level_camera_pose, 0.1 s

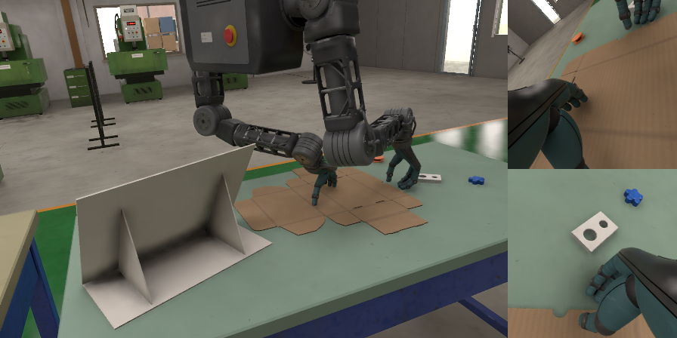R 436 497 1152, -40 90 17, 91 41 -4, 25, tips 15 29 125, 21 70 126, 5 68 126, -13 69 123. L 193 512 1106, -3 100 8, -54 5 -84, 96, tips 13 25 115, 21 -119 116, 4 -120 118, -13 -120 114. Base. Camera 521, -2 35 94, 100 7 0
R609624538460590517591541496025t500500500i500500500m500500500r500500500 L548628526497600508446505416096t500500500i500500500m500500500r500500500 B500500500

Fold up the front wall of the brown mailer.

R606625537456590503589544489029i500498500m499507502r499500500 L547629526497600509446506416096t505501500i500501500
